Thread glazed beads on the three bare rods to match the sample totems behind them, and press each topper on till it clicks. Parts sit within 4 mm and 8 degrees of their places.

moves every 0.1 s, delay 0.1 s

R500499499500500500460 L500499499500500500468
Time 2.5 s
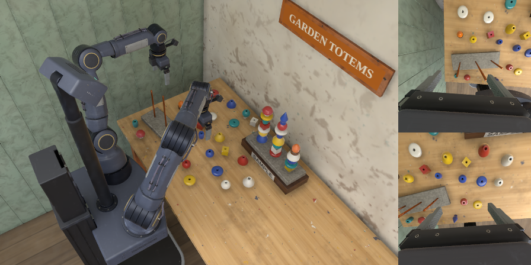C550 R501800505500600500553500415110e483723431 L456782573500600500553500415110e393719526

R502500498500499499460 L503501500
R505503498501496499460 L508505502501500499500
R511507498503493497500 L518512506502499497500
R518512498504489495460 L530520510503499495500
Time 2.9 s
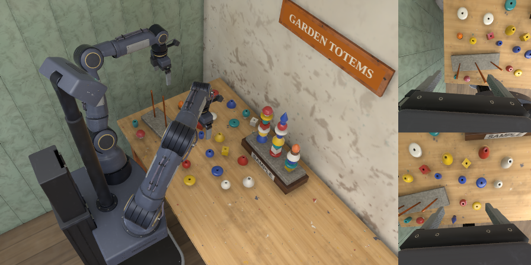C550 R503801505501600501556500417091e483723431 L458784574501600501553500415104e394719526

R523517498506486493472 L539526513504498493500
R525520499507485492500 L544530514505498491500
R525521500508486492500 L545531512506498491500
R525523502508486492500 L546533512507498490500
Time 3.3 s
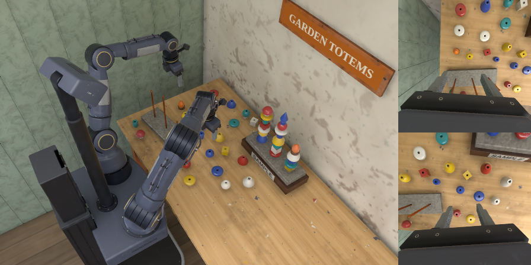C550 R512808505510599510571500429056e486723428 L475796580511599506555500416078e403722532

R524524503509486492500 L546532512507498490500
R523526504510485492500 L547533512507498490500
R522526504510486493500 L547533512508497490500
R520526505511486494500 L547533511508497489500
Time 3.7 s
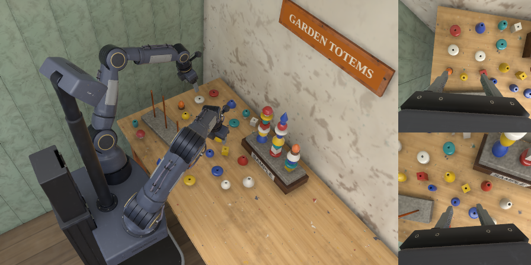C550 R522819507517595526584500446056e491725426 L494810585523596516557500418078e414727537

R517526506511486494500 L546532511508497489500
R515527507512487494500 L546532511508496490500
R512528508512488495500 L545532511508495490500
R509530509513488496500 L545531511508495490500
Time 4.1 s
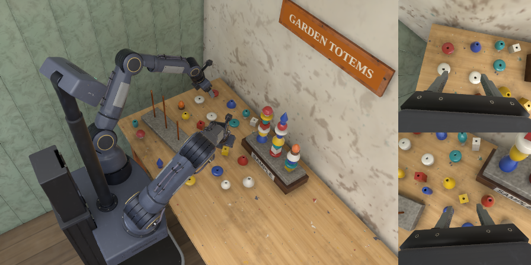C550 R530830510518588544593500463056e499730425 L513824590535590527562500421078e429735540

R505530509512489496500 L545531511508495491500
R502528509510492497500 L545531511507495492500
R498522508507495498500 L541530511507495492500
R497515505504497499500 L534525510506495494500
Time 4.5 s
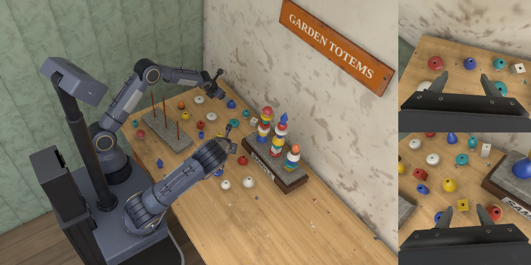C550 R532843514514580559597500476056e509739425 L532837595542582538567500426078e446747540

R497508502 L525518507504497496500
R498503500501500500500 L516512504502498498500
L508506503
R499499499
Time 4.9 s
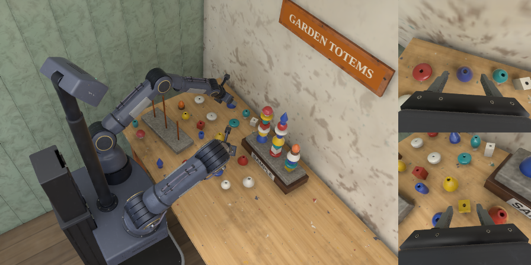C550 R531846515514578561598500478056e511742428 L542845597544578544570500429078e456758538

L500499500501500499500
hold
hold
hold
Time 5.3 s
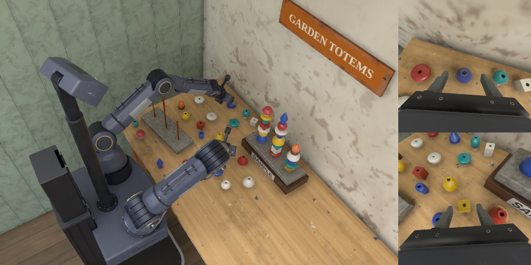C550 R531846515514578561598500478056e511742428 L542845598545578545570500429078e458759537

hold
hold
R499499499 L498498499
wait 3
L502506502
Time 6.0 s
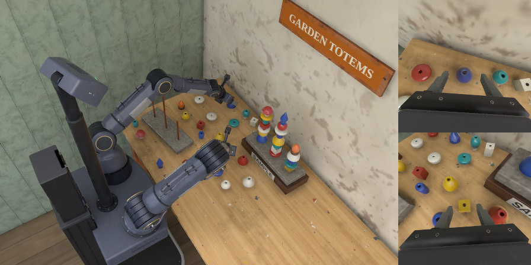C550 R531846515514578561598500478056e511742427 L542845598545578545570500429078e457759537

L504512504
R499499500 L504516505
L504514504
L503514504
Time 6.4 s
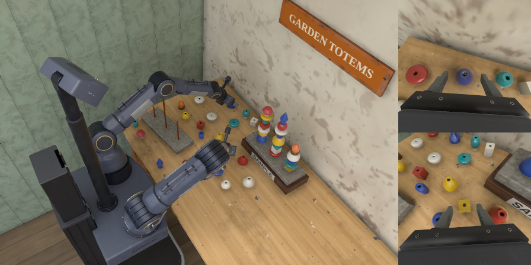C550 R531846515514578561598500478056e511742427 L544850599545578544570500429078e459763538

L503514504500500500460
L503509503500500500460
L501505501500500500460
L500501500
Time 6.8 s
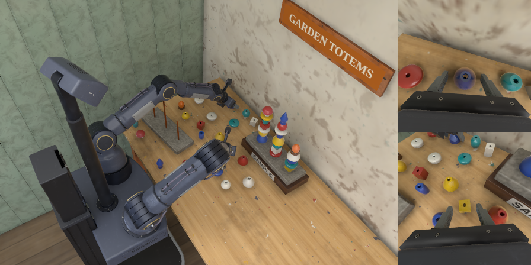C550 R531846515514578561598500478056e511742428 L545855601545578544570500429071e461769540

L499500499500500500460
L499500499500500500460
L499500499500500500490
L499500499500500500490
L499500499500500500490
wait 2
L496494499499501500500
L492486499499503501500
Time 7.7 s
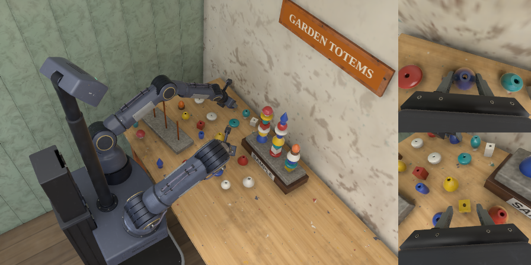C550 R531846515514578561598500478056e511742428 L545856601545578544570500429053e461770540

L485473499499505501500
L477463497498508502500
L469458495497511503500
L464458493497513503500
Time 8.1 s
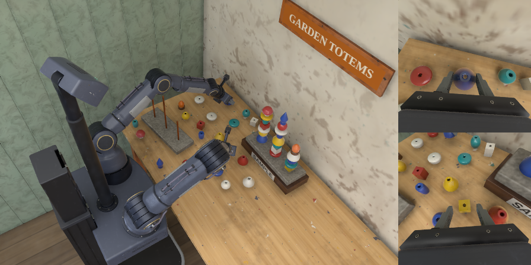C550 R531846515514578561598500478056e511742427 L539847601546579540565500424053e453760543

L459459492498515503500
L456461490498516503500
L454465488498516503500
L452467487498516503500
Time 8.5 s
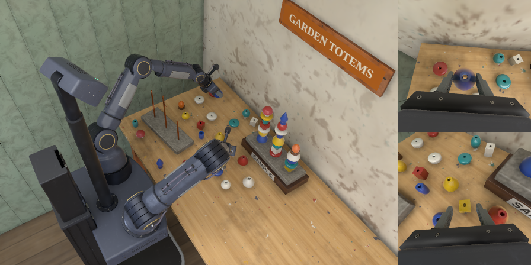C550 R531846515514578561598500478056e511742427 L523831598549583528549500413053e433745549

L451470486499515502500
L451472485499514502500
L448472484499514502500
L448473483499513501500
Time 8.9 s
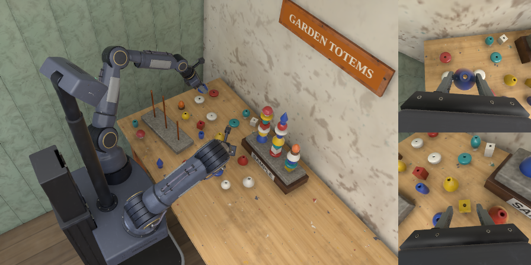C550 R531846515514578561598500478056e511742427 L504818592551584516530500404053e410736549

L449475483500511500500
L450477483500510499500
L452479483500509499500
L453480483500507499500
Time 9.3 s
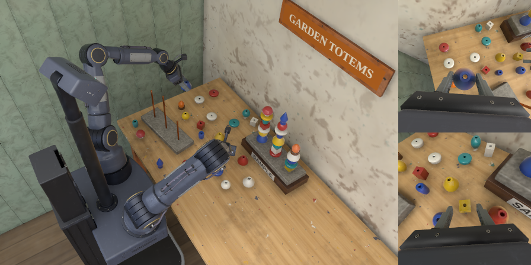C550 R531846515514578561598500478056e511742427 L483808586553585507514500401053e391727541

L453481483500506498500
L456483483500505497500
L457484484500504496500
L458485485500503496500
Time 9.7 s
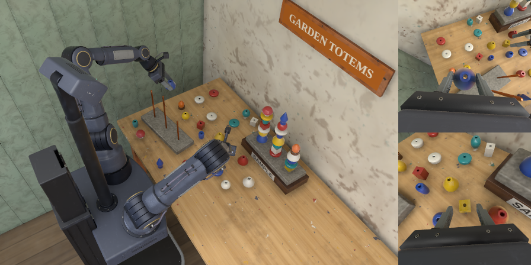C550 R531846515514578561598500478056e511742427 L464801579555583503505500400053e382720526

L459488486500502495500
L463491487500502495500
L473495490499501496500
L483498494499501497500
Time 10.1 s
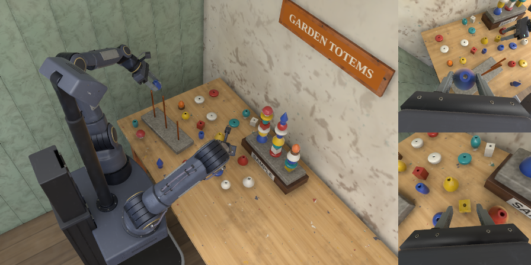C550 R531846515514578561598500478056e511742427 L448797573561579501501500400053e381715509

L491500497
hold
hold
L500499499
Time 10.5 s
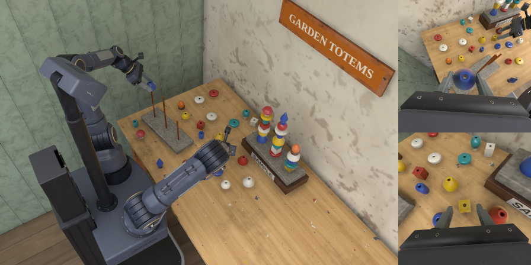C550 R531846515514578561598500478056e511742427 L443797572563578500501499400053e382714507

hold
hold
L499499498
L500499498
L500499498
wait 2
R500506502 L499505498501500500500
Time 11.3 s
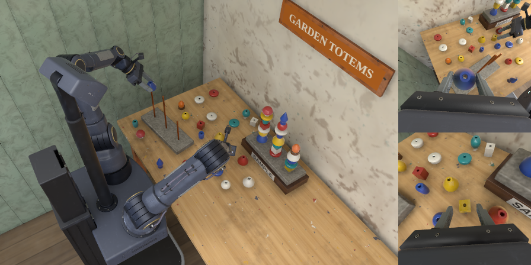C550 R531846515514578561598500478056e511742428 L444797572563578500501499400053e382714507

R501512505 L499511498
R501514506 L500514499
R501512505 L500514499
R500513505 L499519499
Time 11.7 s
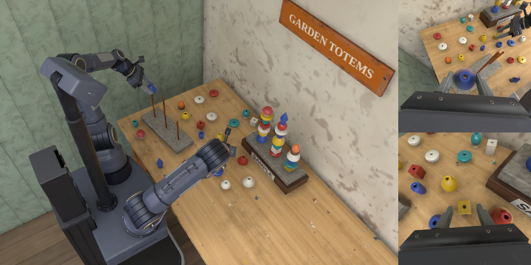C550 R532850517514578561598500478056e512745431 L444801571563578500500500400053e382714508

R500513505500499499460 L499525499
R501510504500499500460 L500534499
R501506502500500500460 L499541499
L499544499
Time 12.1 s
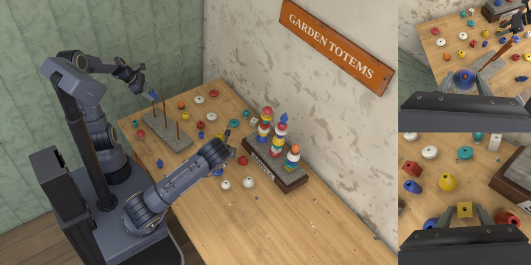C550 R532855520513578561598500479056e513749435 L444814571563578500500500400053e381716516

R499499499501500500460 L499544499e493517538
R500499499500500500461 L499544498
R500499499 L499542499
L499539498
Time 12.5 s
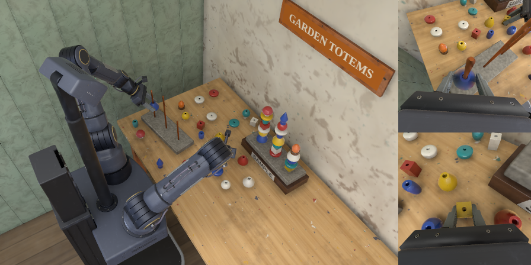C550 R532856520514578561598500478031e513749435 L444832571563578500500500400053e378723531

L499535499
L499526499
L500518499500500500521
L500510499
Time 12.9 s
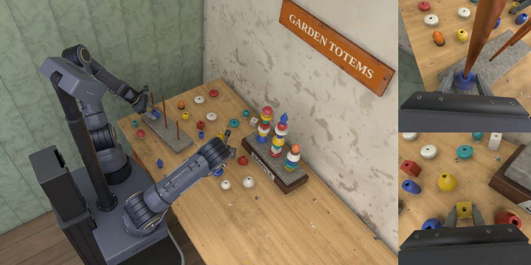C550 R532856520514578561598500478031e513749435 L443846571563578500500500400053e375733544

L500504499
L499500499
hold
hold
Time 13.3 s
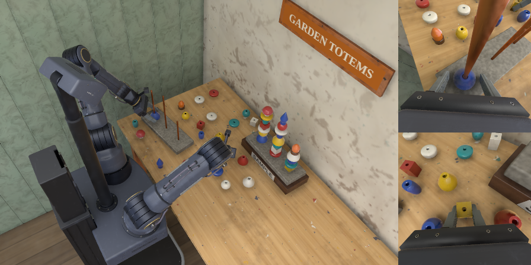C550 R532856520514578561598500478031e513749435 L444848571563578500500500400074e374735547

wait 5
R500499498
hold
hold
hold
R499493499 L496494498
R499485499499500500500 L492486498
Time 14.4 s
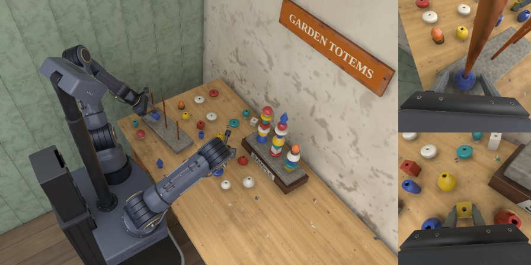C550 R532856519514578561598500478031e513749435 L444848571563578500500500400074e374735547

R496472498496501501500 L484473500500500501500
R493462498494502502500 L479464503500500502500
R487454500492504502500 L478461510501500502500
R482452501491505502500 L481465516500499502506
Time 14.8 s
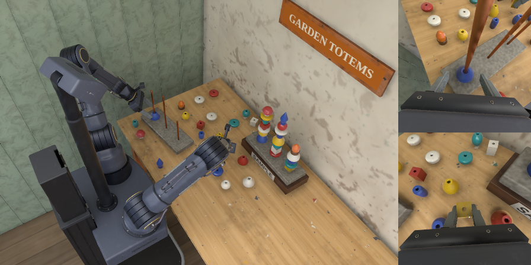C550 R531846519513581557597500477031e510743432 L438838572562579500500500400074e376727536

R477452503491507502500 L487471523500499502500
R473454503492510503500 L495476526500499502500
R468458505493512503500e468478503 L504482530500498501500
R464462506494512502500 L513487531500498500500
